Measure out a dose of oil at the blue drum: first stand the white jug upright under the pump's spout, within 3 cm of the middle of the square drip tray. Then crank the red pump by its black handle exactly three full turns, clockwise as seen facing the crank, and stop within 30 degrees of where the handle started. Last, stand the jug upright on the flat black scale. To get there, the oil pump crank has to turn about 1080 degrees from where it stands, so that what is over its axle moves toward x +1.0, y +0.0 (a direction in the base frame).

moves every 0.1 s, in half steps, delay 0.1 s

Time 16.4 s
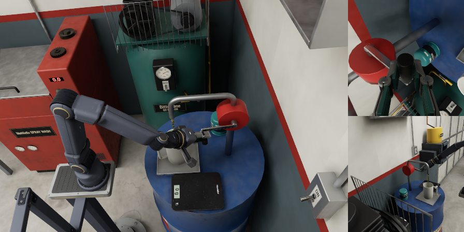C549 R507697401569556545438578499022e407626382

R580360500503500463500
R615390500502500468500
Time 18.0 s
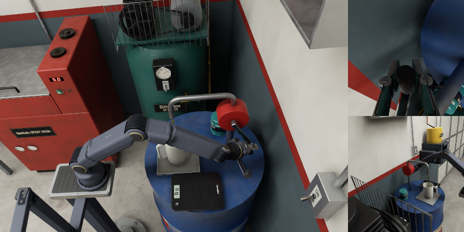C549 R551729401561564546428569500021e453656379

R347480500500500504500
R358442499500498496500
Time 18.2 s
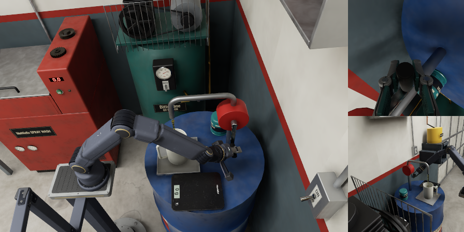C549 R539730401560566546426567500021e445647377

R378406500501498488500
R402380500502498481500
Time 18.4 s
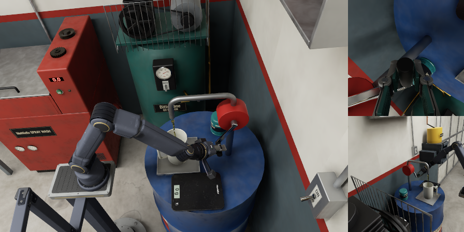C549 R519722401561565546427569500021e433637376

R436356500501498475500
R471346500501500471490
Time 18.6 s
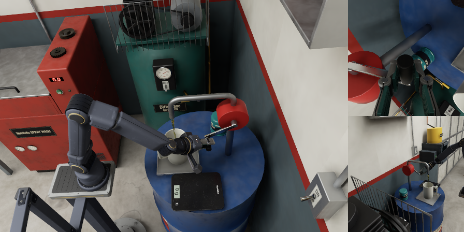C549 R509709401565561546432574499022e417630379

R516342501503500465500
R560348500504500463500
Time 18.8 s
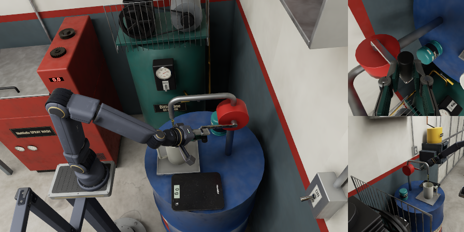C549 R506693401571554546440580498022e404626382

R602376500503502465500
R633406501503502470500
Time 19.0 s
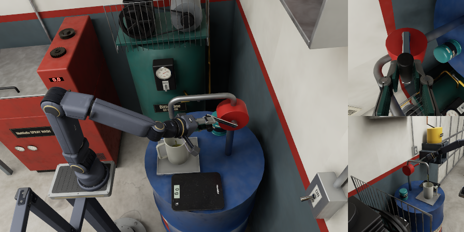C549 R514678401576545547450587499021e400625383

R651450501501502479500
R656486501500502487500
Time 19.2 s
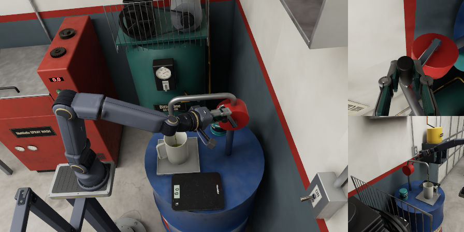C549 R529670401580538547457590499021e408627381

R651528501502502495500
R642562501502502504500
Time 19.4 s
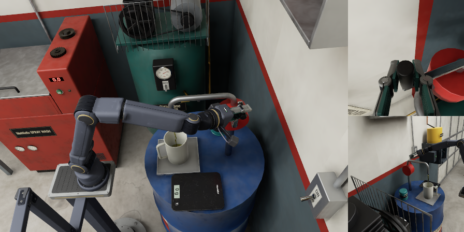C549 R545669401581535547461592500021e423632379

R622600500500502513500
R596628501498502519500
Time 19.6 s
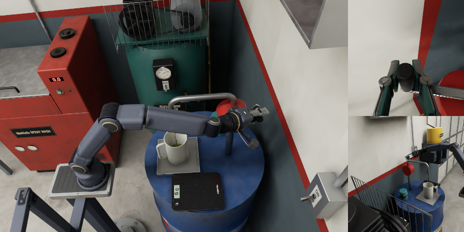C549 R560677401580537547458591500021e438641379

R558648501499502525500
R520658499500502529500e554570501
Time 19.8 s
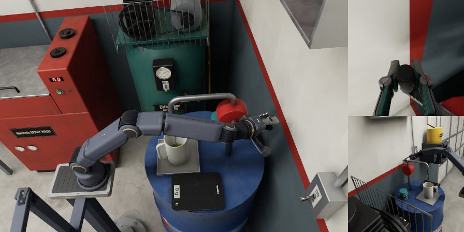C549 R567687401578542547452588500021e450652380

R476658500499500531500e524536495
R436648500499500531500e500502491
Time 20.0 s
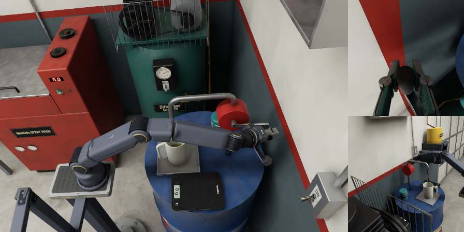C549 R570707401571552547441581500021e456659380

R398620500498500528500e475466485
R376588499498500523524
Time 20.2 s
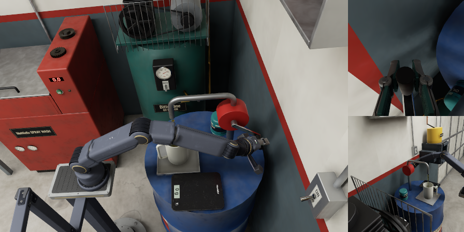C549 R562722401565560547432573500021e456660380

R374544500499500516500
R391516499500500509500
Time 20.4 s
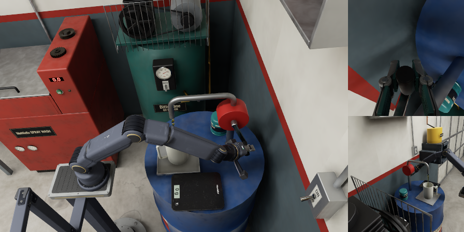C549 R548730401561565546427568500021e452655378

R436502500500498504500
R476500500
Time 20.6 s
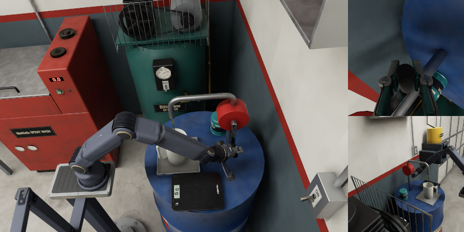C549 R538730401559566546425566500021e446648376

hold
hold
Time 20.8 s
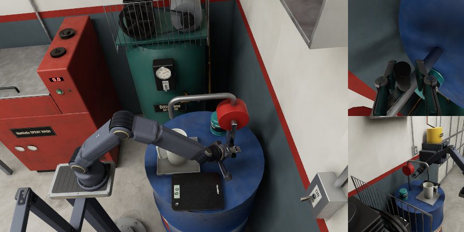C549 R537731401558567546425566499033e444647376

hold
hold
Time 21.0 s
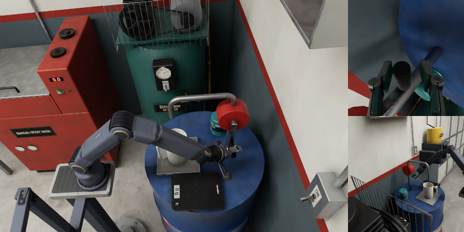C549 R537731401558567546425566499045e444647376

hold
hold
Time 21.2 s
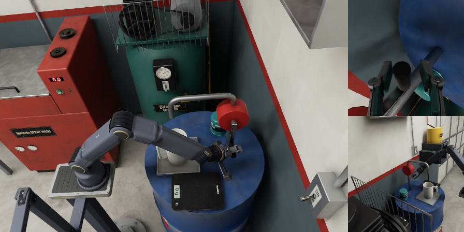C549 R537731401558567546425566499045e444647376

hold
hold
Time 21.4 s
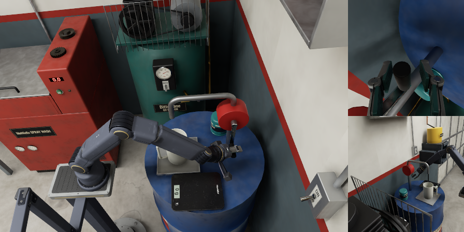C549 R537731401558567546425566499045e444647376

hold
R486484489
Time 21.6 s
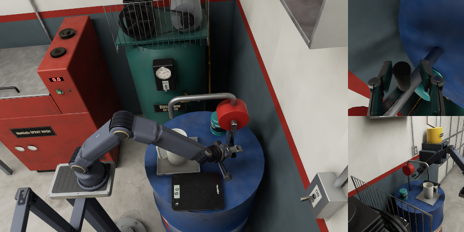C549 R537731401558567546425566499045e444647376

R467466478503502501500
R445456473512508507500
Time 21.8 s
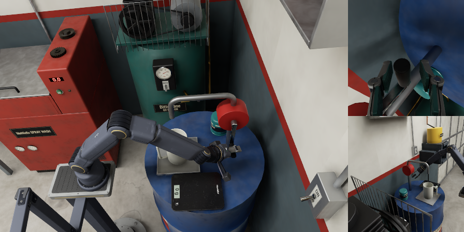C549 R536729400558567546425566499045e443646375

R428456479521516517500
R413470499531524523500
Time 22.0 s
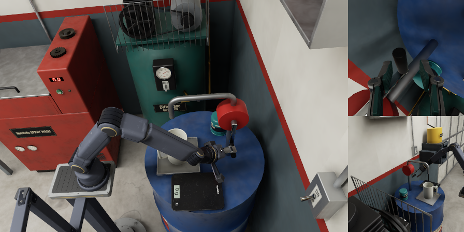C549 R528723397558566548423563507045e438641375

R404488517537528527500
R401496529541528529500
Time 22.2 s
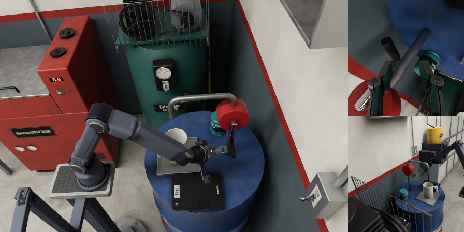C549 R518720397557565550419554522045e430636375

R401498529541528529495
R404500530539528530500
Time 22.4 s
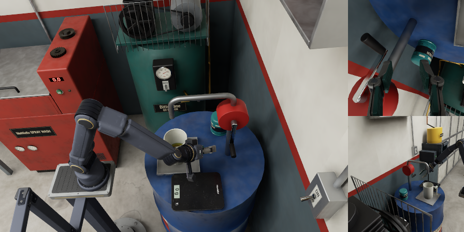C549 R507720400556563554417540539045e424633376

R408500530538526528500
R419500525534524524500
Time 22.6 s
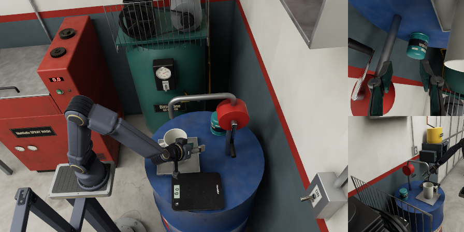C549 R499720403555562556418529549045e417630377

R432500521527520520500
R447500519521514517500
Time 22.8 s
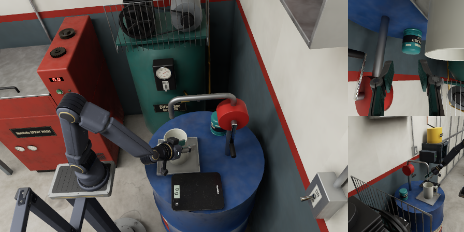C549 R488720406555559559422512562040e412628379

R458500513514508511500
R475500508507504506500
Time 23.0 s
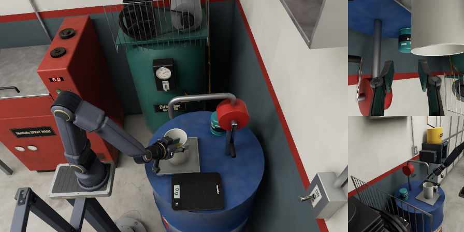C549 R483720408555558560425503566040e408627380

hold
R500502500501500502500
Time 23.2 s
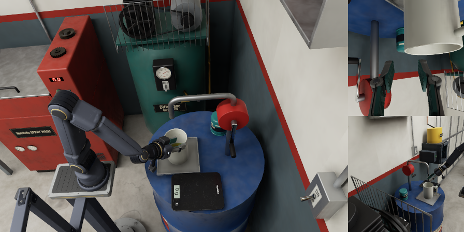C549 R481719408555557561426501567040e406626381

hold
R504502503
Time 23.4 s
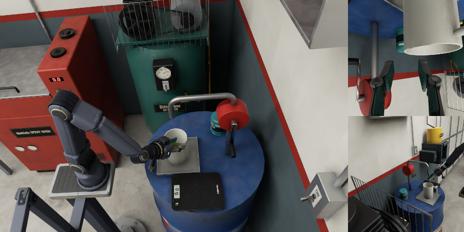C549 R481720408555557561426500567040e406626381

R510516513
R520532524
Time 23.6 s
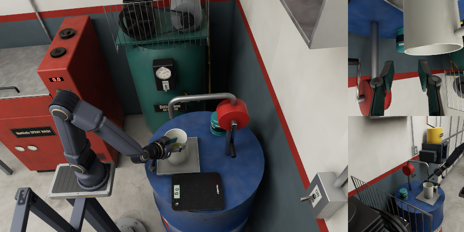C549 R481720409555557561426500567040e406626380

R524542528
R524546526500500500492
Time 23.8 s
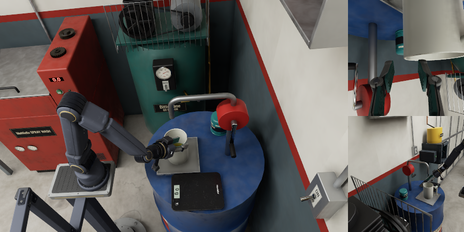C549 R483723411555557561426500567040e412628380

R517540521
R513530514
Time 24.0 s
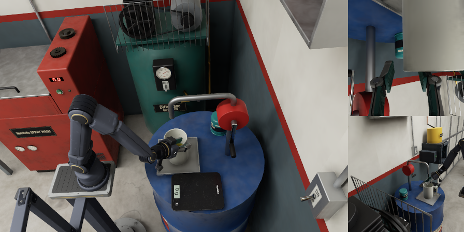C549 R486730415555557561426500567040e419630379

R508516507
hold
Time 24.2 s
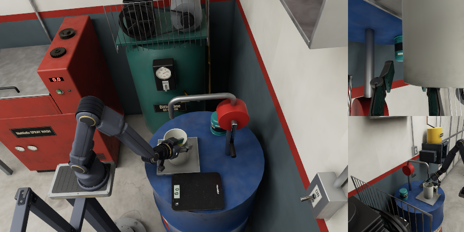C549 R488732416555557561426500567040e423632378

hold
R500500500500500500468
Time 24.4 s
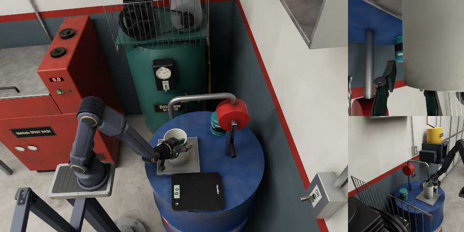C549 R488733416555557561426500567032e424633378

hold
hold
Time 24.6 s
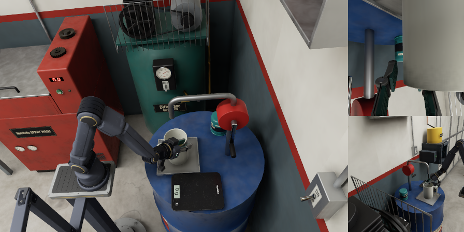C549 R488733416555557561426500567025e424633378

hold
R499500498
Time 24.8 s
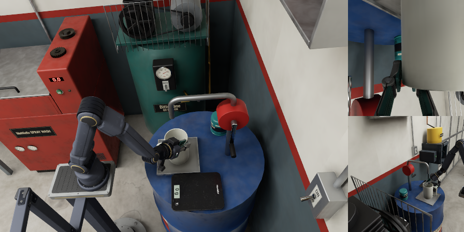C549 R488733416555557561426500567011e424633378

hold
hold
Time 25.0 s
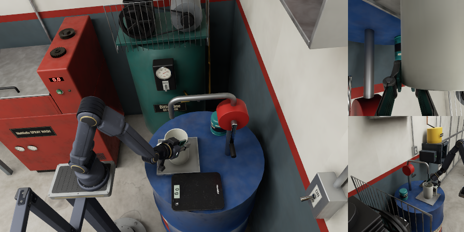C549 R488733416555557561426500567011e424632379

hold
R500498500
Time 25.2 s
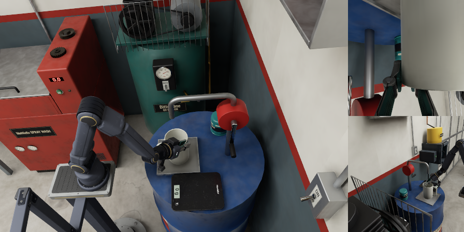C549 R488733416555557561426500567011e424632379

R500488500
R500476500
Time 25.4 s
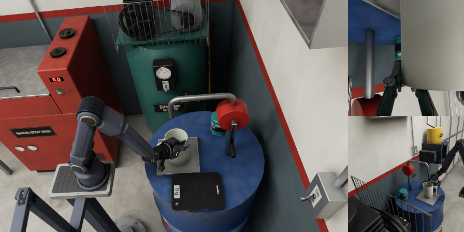C549 R487732416555557561426500567011e424632379

R500468500
R501468502
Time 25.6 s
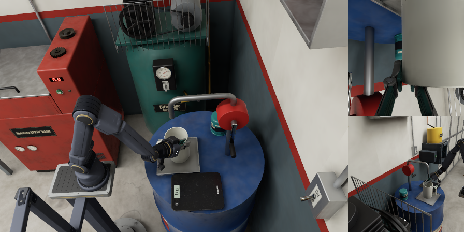C549 R487729416555557561426500567009e421631379

R500478500
R500490500
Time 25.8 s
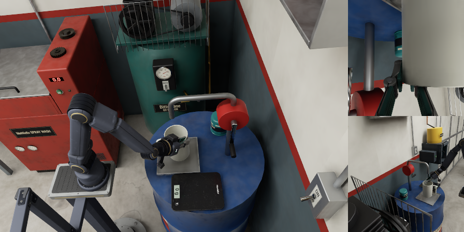C549 R487726416555558561426500567009e418630380

hold
hold
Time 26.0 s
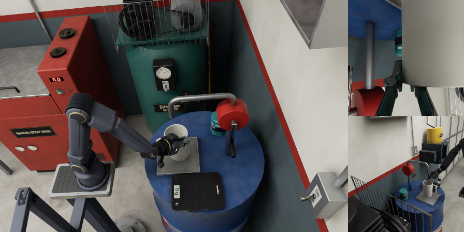C549 R488726416555557561426500567009e417629380

R504498480501506502500
R509498458501512502500
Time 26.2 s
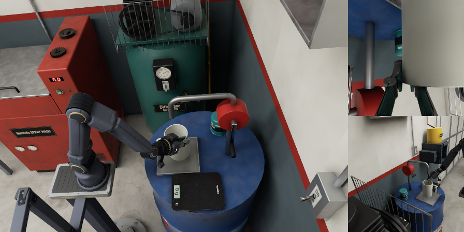C549 R488726416555557561426500567009e417629380

R513498439501520502500
R518498421502528499500
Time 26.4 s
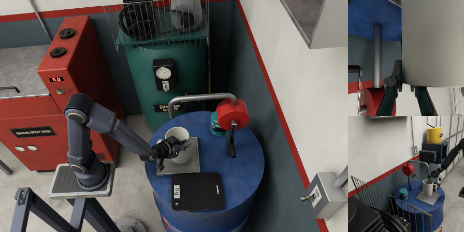C549 R489726410558558557430500571009e416629379

R521498408502534499500
R523498398501536502500
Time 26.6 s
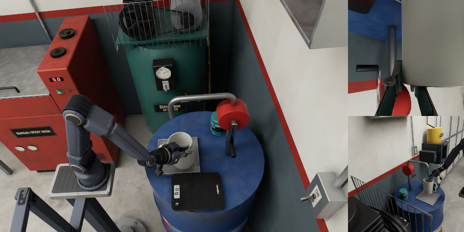C549 R491725400565557550439500579009e416629378

R524498396501536502500
R523498400500536500500
